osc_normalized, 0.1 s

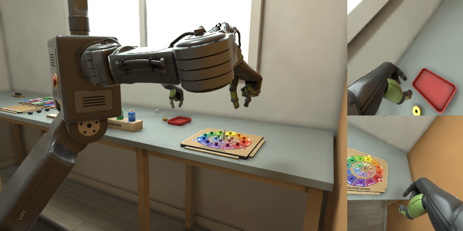R 426 -309 221, 1 0 -100, 100 0 1, 13, tips 15 27 124, 15 67 125, 7 44 74, -10 40 66, -22 39 60. L 574 340 90, 0 -1 -100, -100 -7 0, 17, tips 15 -24 124, 15 -70 126, 6 -43 74, -10 -40 66, -22 -39 60. Base. Camera -150 -888 372, 48 84 -23, 87 -50 0

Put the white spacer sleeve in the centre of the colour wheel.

[0.000, 0.000, 0.000, 0.000, 0.000, 0.000, 0.73, 0.000, 0.000, 0.000, 0.000, 0.000, 0.000, 0.000, 0.000, 0.000, 0.000, 0.000, 0.000, 0.000, 0.000, 0.000, -0.005, 0.188, 0.002, -0.003, 0.000, 0.062, 0.64, 0.000, 0.000, 0.000, 0.000, 0.000, 0.000, 0.000, 0.000, 0.000, 0.000, 0.000, 0.000, 0.000, 0.000, 0.000, 0.000, 0.000, 0.000]
